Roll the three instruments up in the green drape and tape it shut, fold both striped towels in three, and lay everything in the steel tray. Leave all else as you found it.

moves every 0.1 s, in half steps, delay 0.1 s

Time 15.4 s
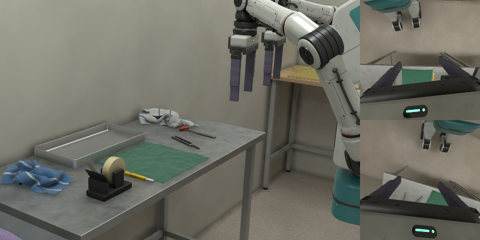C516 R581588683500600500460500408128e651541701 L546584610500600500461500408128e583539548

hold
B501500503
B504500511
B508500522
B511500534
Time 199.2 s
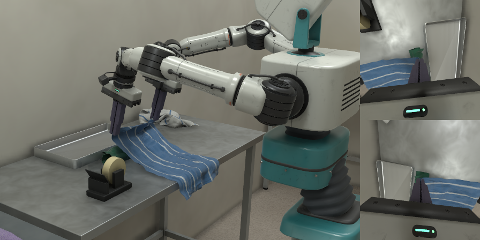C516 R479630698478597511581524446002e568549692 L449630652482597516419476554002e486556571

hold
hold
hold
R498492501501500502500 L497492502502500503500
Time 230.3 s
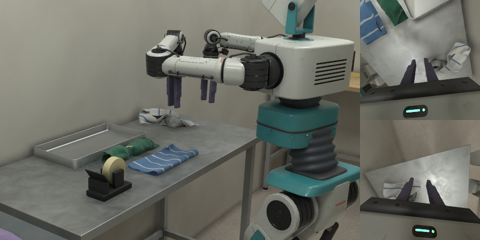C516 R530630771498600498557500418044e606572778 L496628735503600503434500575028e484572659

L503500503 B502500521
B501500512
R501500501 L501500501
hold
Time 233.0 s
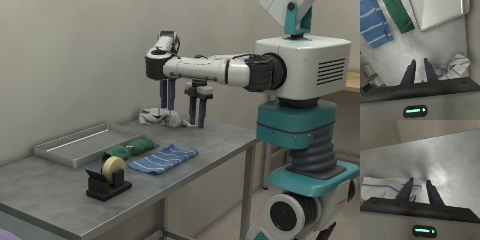C516 R521656764498600498563500422044e597584776 L491627728502600503429500570028e485572652

R497502503
R499502504
R499502504
R499502504500500500497
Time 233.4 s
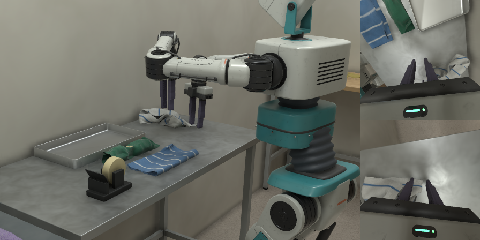C516 R521656765497600498564500423041e597584776 L491627727502600503429500570028e485572652

R496502504
R496502504500500500497
R497502503
R499502504499502499497
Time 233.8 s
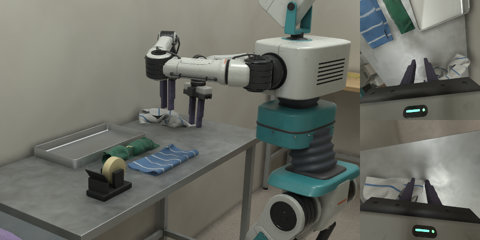C516 R520656766497600498564500423035e596584775 L491627728502600503429500570028e485572652

R499502504
R497502503500500500497
R497502503
R497502503500500500497
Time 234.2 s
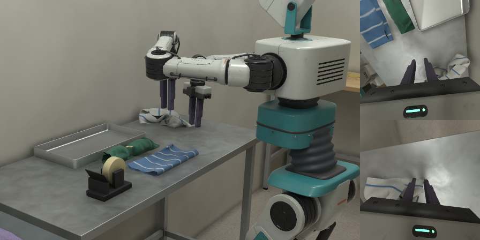C516 R520656766497600498563500422029e596584775 L491627728502600503429500570028e485571652

R496502504
R496502504500500500497
hold
R499502504500500500497
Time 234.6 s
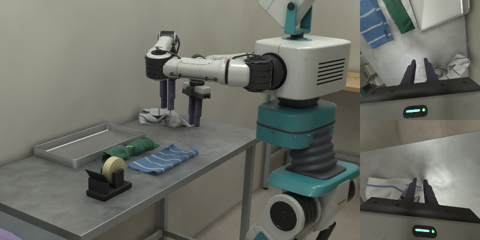C516 R519656767497600498563500422023e595584774 L491627728502600503429500570028e485571652

hold
R499502501500500500497
hold
R500502500500500500497
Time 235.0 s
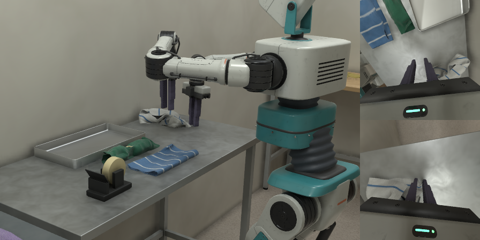C516 R519656767497600498563500422017e595584774 L491627728502600503429500570028e485571652

hold
R500502500497500500497
hold
R500502500500500500497
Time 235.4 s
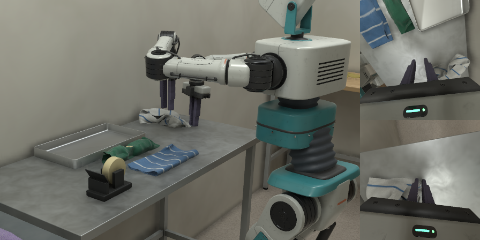C516 R519655767497600497563500422012e595584774 L491627728502600503429500570028e485571652

hold
R500502500500500500495
hold
hold
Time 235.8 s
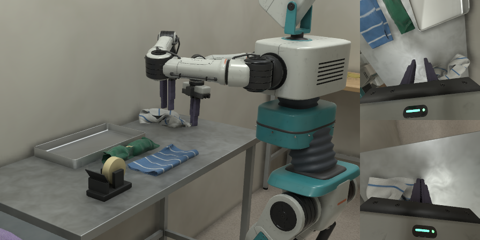C516 R518655767497600498563500422002e595584774 L491627728502600503429500570028e485571652

hold
R504496501
R510490504
R515482510
R520478514
R524482516
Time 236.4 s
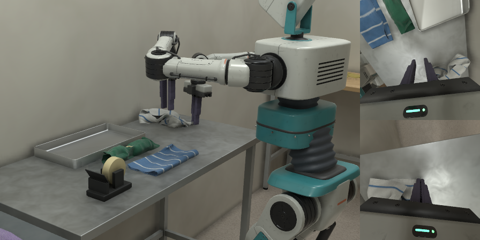C516 R521653769497600498563500422002e597583776 L491627728502600503429500570028e485572652

R527488519500502500500
R528492520
R528492520499502499500
R528494520
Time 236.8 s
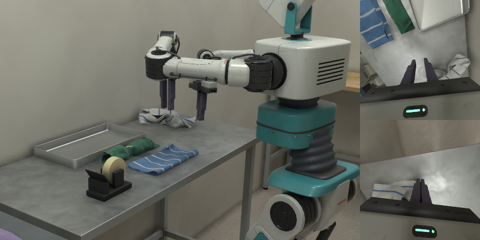C516 R526650773497600498562500422002e603582780 L491627728502600503429500570028e485572652

R528494520501502499500
R528496520
R530496521500502500500
R530498521499504499500
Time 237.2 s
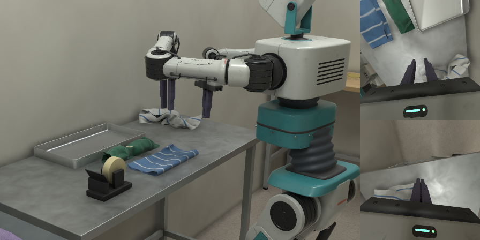C516 R533649777497600498561500421002e609581784 L491627728502600503429500570028e485572652

R528498520
R524498519500502500500
R522500517
R518500513
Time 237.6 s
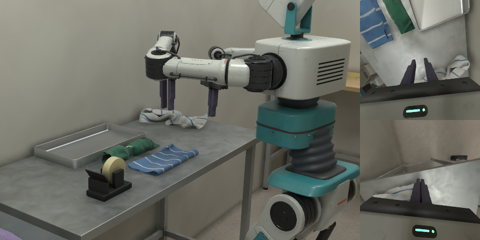C516 R539648782497600498560500420002e616581786 L491627728502600503429500570028e485572652

R513500510
hold
hold
hold
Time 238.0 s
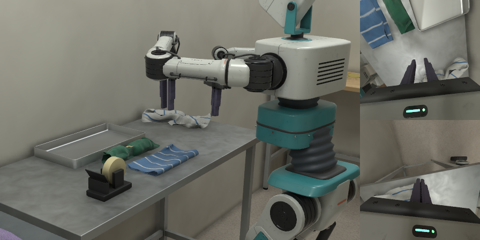C516 R542648784497600498560500420002e619581788 L491627728502600503429500570028e485572652

hold
hold
R501500499
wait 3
L504502507500508500500
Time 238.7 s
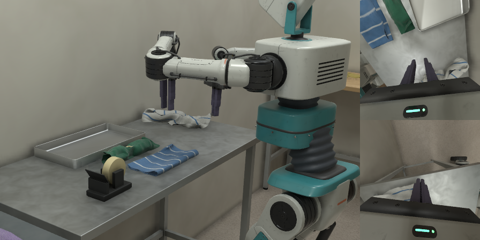C516 R542648784497600498559500420002e619581788 L491627728502600503429500570028e485571652

L510504513499516501500
L515506521499524501500
L518508527499530501500
L521512530500534503500
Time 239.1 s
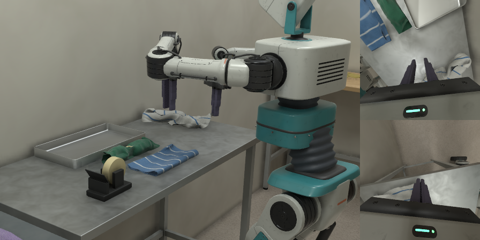C516 R542648784497600498559500420002e619581788 L493628730502600502438500578028e486572655

L522512528500536503500
L521512527499534501500
L520514528499534501500
L520516528500534503500
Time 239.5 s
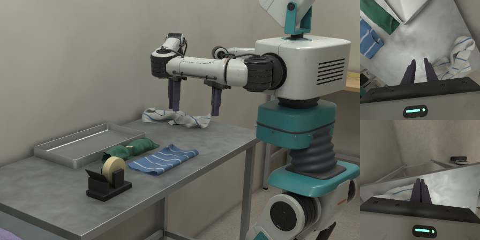C516 R542648784497600498559500420002e619581788 L498631737501600500460500592028e489572662

L521516527501534501500
L521516527500534500500
L520518528500534500500
L521520527500534500500
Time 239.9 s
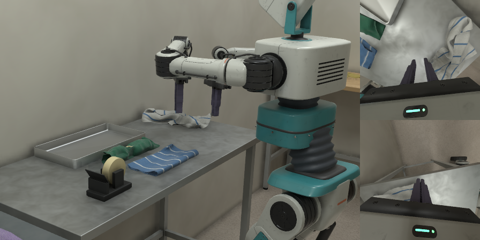C516 R542648784497600498559500420002e619581788 L502634743500600500486500599028e493573669

L520520526501532501500
L518520524501530501500
L515520521500528500500
L513516516500522500500
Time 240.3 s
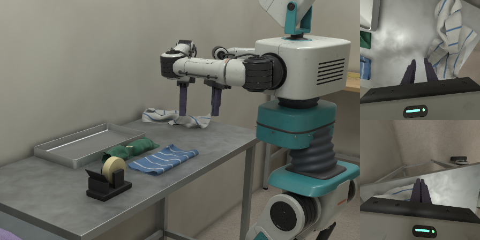C516 R542648784497600498559500420002e619581788 L506638748500600500509500600028e496575675

L508512511501516499500
L503506506
hold
hold
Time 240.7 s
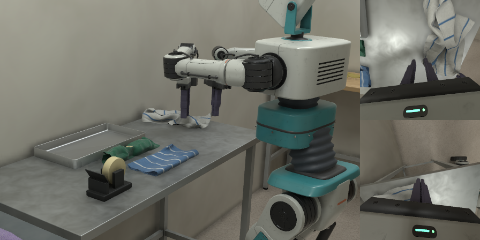C516 R542648784497600498559500420002e619581788 L508642751500600500524500597028e498576677

hold
hold
L501498499
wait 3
L503514497500504500500
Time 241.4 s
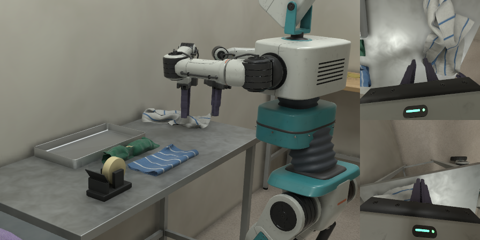C516 R542648784497600498559500420002e619581788 L509641751500600500524500597028e498576677

L507530496500506500500
L506536497500506500500
L503532497500506500500
L501526499
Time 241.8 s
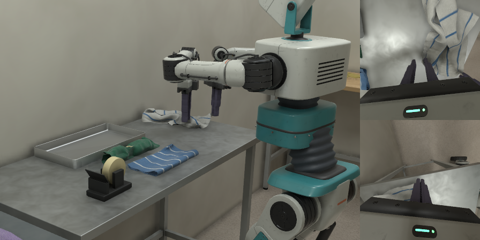C516 R542648784497600498559500420002e619581788 L510646751500600500527500596028e498579676

L500522500
L500520500
L500518500
L500514500
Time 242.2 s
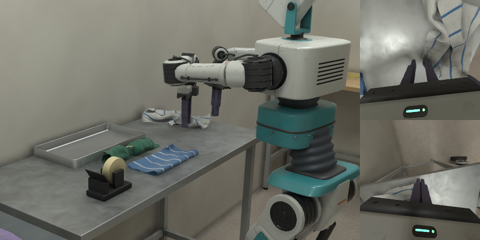C516 R542648784497600498559500420002e619581788 L510652750500600500529500596028e498581676

L500510500
hold
hold
hold
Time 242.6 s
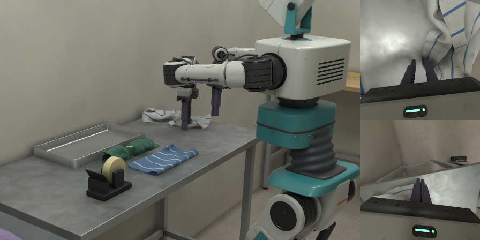C516 R542648784497600498559500420002e619581788 L510654750500600500529500596028e498582676

L501500504500500500472
L503500506
L503500506
L503500506
L501500504
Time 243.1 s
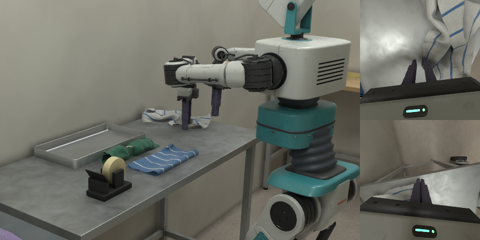C516 R542648784497600498559500420002e619581788 L510654751500600500528500596012e499582677

hold
hold
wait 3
L497498497503504500500
L496494493506506497500
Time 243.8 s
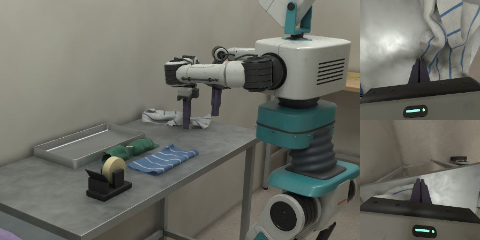C516 R542648784497600498559500420002e619581788 L510654752500600500529500596002e500582678

R499502496 L493490490509508494500
R500502494 L492488486510510493500
R500502494 L492488486513514493500
R500502494 L492492486514516492500
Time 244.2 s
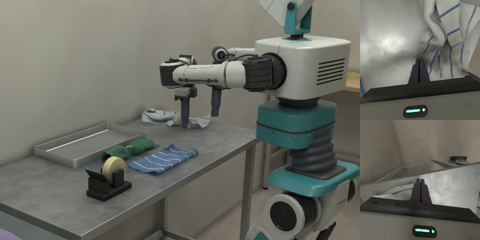C516 R542649783497600498559500420002e619581788 L509652750503600506534493594002e495583671

R499502493500498500500 L492496486514516489500
R499502493500496500500 L492498486514516489500
R501502493500496500500 L493498487514516492500
R501502493500496500500 L494498489514516492500
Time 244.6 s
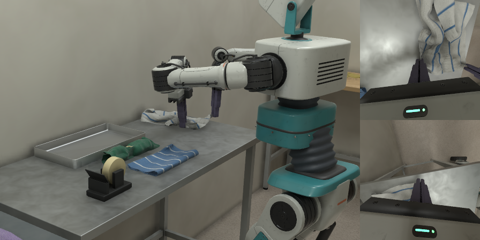C516 R542649782497600498561500420002e618582787 L507651746512598516545480587002e490585661

R501502493500496500500 L493500487514516492500
R500502492500494500500 L493500487516516490500
R500502492500494500500 L494498489516518490500
R500502492500496500500 L494498489514518492500
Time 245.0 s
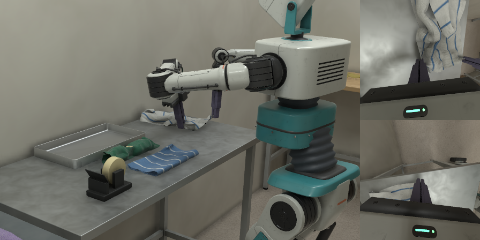C516 R542650780497600498564500423002e618582787 L505651744521595525553467578002e486588652

R500502492500496500500 L494500489514516492500
R500502489500494500500 L496500487513516490500
R500502489500494500500 L496500487513516490500
R501502490500496500500 L494500489514516492500
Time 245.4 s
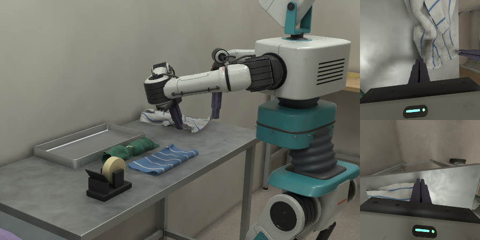C516 R542650778497600498567500425002e618582787 L504650741531590532560456566002e485591644

R500502492500496500500 L493500490514516492500
R501502493500496500500 L497500491513514493500
R501502493499496499500 L497500494509510494500
R501500496 L499500496507508496500
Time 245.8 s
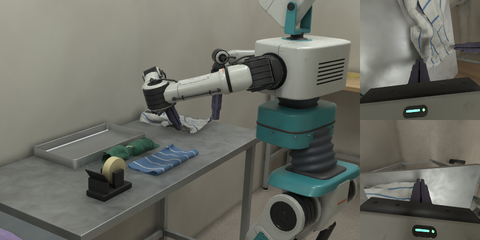C516 R542650776497600498569500427002e618582787 L503650739539584536564447555002e485594639

hold
hold
R500500500
hold
L501502499500500500514
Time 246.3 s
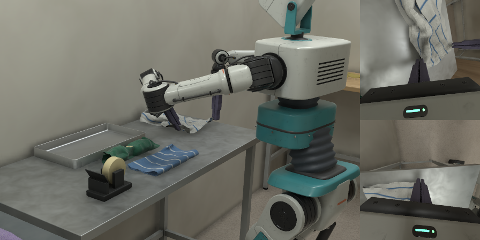C516 R542650775498600497570499428002e618582787 L503650738543582538565443550002e485594638

hold
L500502500
hold
hold
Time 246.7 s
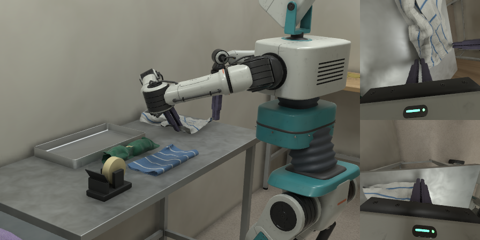C516 R542651775498600497570499428002e618582787 L503650738543582538565443550016e485595638

hold
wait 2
L500502500
hold
hold
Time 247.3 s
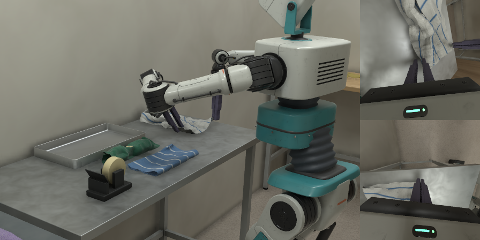C516 R542651775498600497570499428002e618582787 L503651738543582538565443550016e485595638

hold
L492486491
L483470483
L479464481
L483468483
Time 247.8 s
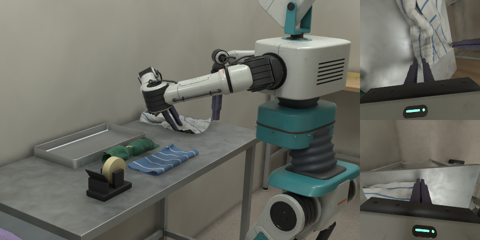C516 R542651775498600497570499428002e618582787 L501648736543582538565443550016e485593636

L490480490
hold
hold
L500500500
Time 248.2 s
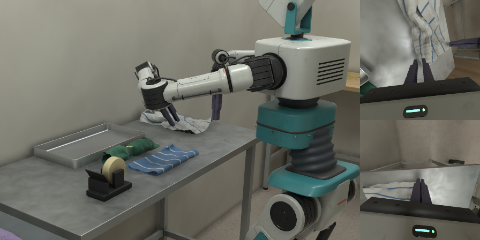C516 R542651775498600497570499428002e618582787 L499643734543582538565443550016e484591634

L500500500499498499528
L501498499494490500500
L506494494487482501500
L509490492480470503500
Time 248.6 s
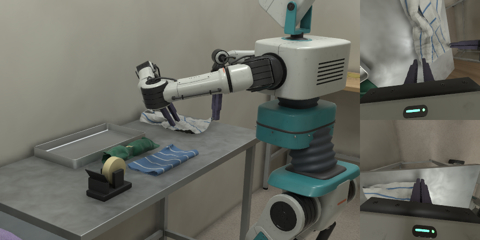C516 R542651775498600497570499428002e618582787 L499643734541583538562444555016e484591634

L510490490475460503500
L511490489473458504500
L511490489473458504500
L510492490472456503500
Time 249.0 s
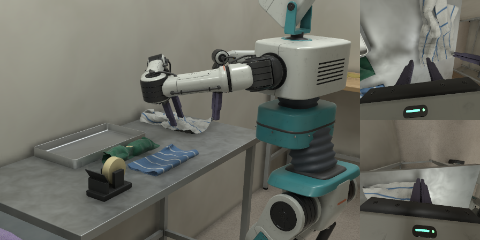C516 R542651775498600497570499428002e618582787 L501641731528591531544459580044e483586635

L511496492473456501500
L511498494476456501500
L509500494477454503500
L510500496482454501500
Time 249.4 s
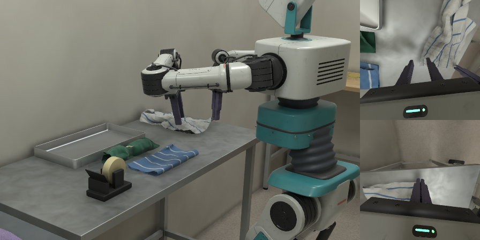C516 R542651775498600497570499428002e618582787 L504640730518596521513477596044e483582640

L513500499486452500500
L511502500487450501500
L511504503487450501500
L513504504489450500500e505490526
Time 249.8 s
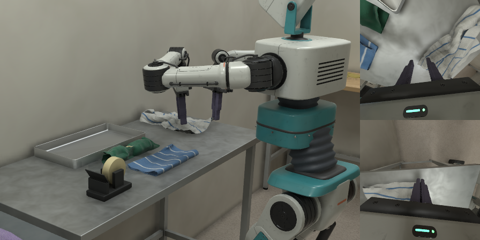C516 R542650775498600497570499428002e618582787 L506640729510598515477488596044e484580645

L511504506489450500500e507490530
L513504507487450501500e508492531
L513508507487452501500
L511508509490454501500
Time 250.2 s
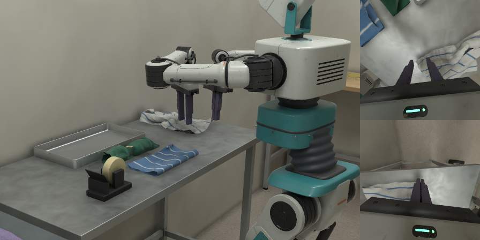C516 R542651775498600497570499428002e618582787 L509641731505599509442496581044e485578652

L510508507490460501500
L508506506493470501500
L507504504496478501500
L503502503497488500500
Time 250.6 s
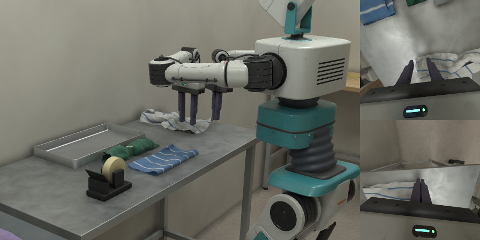C516 R542651775498600497570499428002e618582787 L511643732502600503422500563044e487578658

hold
hold
hold
L504508499
L508518500500498500500
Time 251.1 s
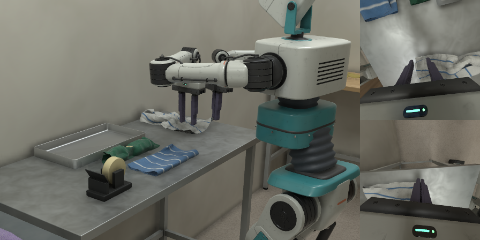C516 R542651775498600497570499428002e618582787 L511643733502600502420500560044e488578659

L510530499
L510536499500498500500
L504536499
L500532497
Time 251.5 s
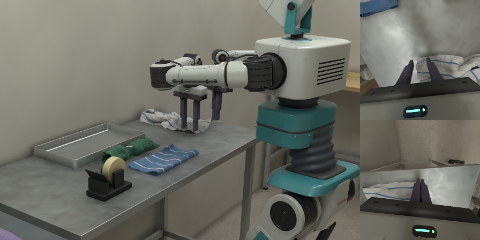C516 R542651775498600497570499428002e618582787 L513650732502600503419500559044e488581659

L500526497
L499518499
L500512500
L500508500
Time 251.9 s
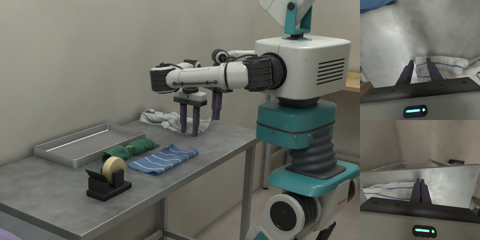C516 R542651775498600497570499428002e618582787 L513655732502600503419500559044e489584659

L500504500
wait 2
L499502501500500500497
L497502503
L496502501
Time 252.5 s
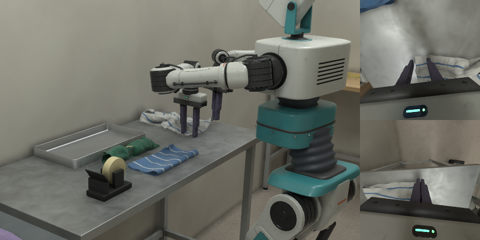C516 R542650775498600497570499428002e618582787 L513655732502600503419500559044e489585659

L496502501
L494502503500498500497
L496502504
L497502503500500500497
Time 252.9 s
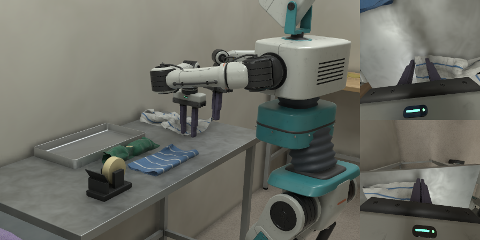C516 R542650775498600497570499428002e618582787 L512655733502600503419500558038e489585659

L497502503
L497502503500500500497
L497502503
L496502501499500499497
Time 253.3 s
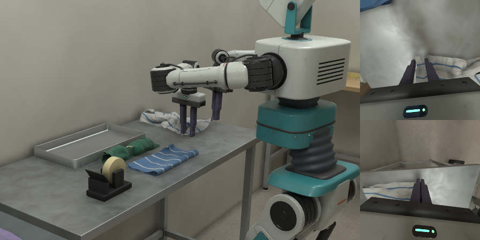C516 R542650775498600497570499428002e618582787 L512655733501600503419499558032e489584659

L494502503
L496502504500500500497
L497502503
L497502503501500499497
